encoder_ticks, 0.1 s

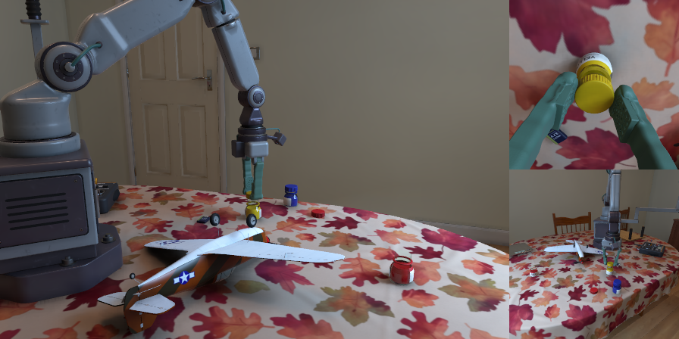R joints -10 55 102 -1 23 -167, 422 71 830, 0 0 -100, -5 -100 0, 30. Camera 42 -768 1115, 40 88 -25, 91 -42 0
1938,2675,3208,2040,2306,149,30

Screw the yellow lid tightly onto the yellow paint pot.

1938,2684,3207,2040,2297,149,21
